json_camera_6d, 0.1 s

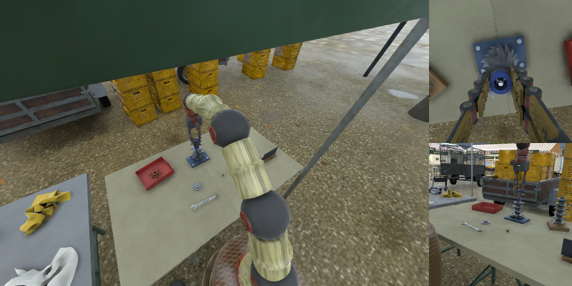R -122 -21 940, -1 70 72, -89 32 -32, 32. Base. Camera 859, 0 -70 -71
{"arm": {"position": [-0.122, -0.021, 0.940], "rotation": [0.447, 0.644, -0.621, -0.894, 0.315, -0.317], "gripper": 0.032}, "base": [0.000, 0.000, 0.000]}

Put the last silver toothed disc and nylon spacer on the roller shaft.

{"arm": {"position": [-0.122, -0.013, 0.948], "rotation": [0.447, 0.645, -0.619, -0.894, 0.313, -0.319], "gripper": 0.000}, "base": [0.000, 0.000, 0.000]}
